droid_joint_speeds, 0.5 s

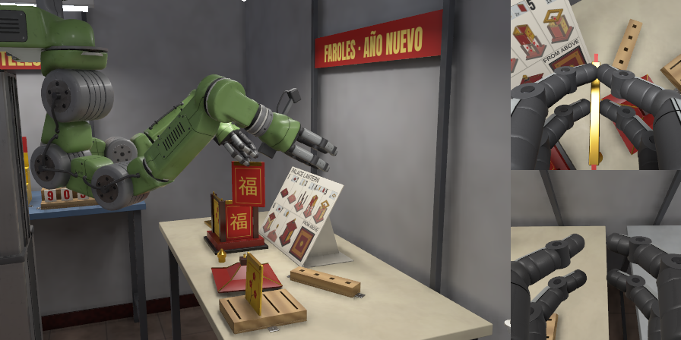R joints 45 -22 88 67 70 -101 90, 547 -448 435, 87 0 -50, 0 -100 0, 18, tips 18 -17 147, 18 17 146, -18 17 146, -18 -17 147. L joints 8 -21 91 55 67 -110 90, 595 133 356, 54 -46 -70, -63 -78 2, 0, tips 18 7 146, 18 -6 146, -18 -11 147, -18 10 147. Torso joints 784. Base. Camera 76 -1325 576, 34 93 -17, 94 -35 -2

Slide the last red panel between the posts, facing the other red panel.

[0.00, 0.00, 0.00, 0.00, 0.00, 0.00, 0.00, 0.86, 0.000, 0.000, 0.000, 0.000, 0.000, 0.000, 0.000, 0.000, 0.000, 0.000, 0.000, 0.000, 0.38, 0.08, 0.11, -0.09, -0.07, -0.04, 0.17, 1.00, 0.000, 0.000, 0.000, 0.000, 0.000, 0.000, 0.000, 0.000, 0.000, 0.000, 0.000, 0.000, 0.000, 0.000, 0.000, 0.000]
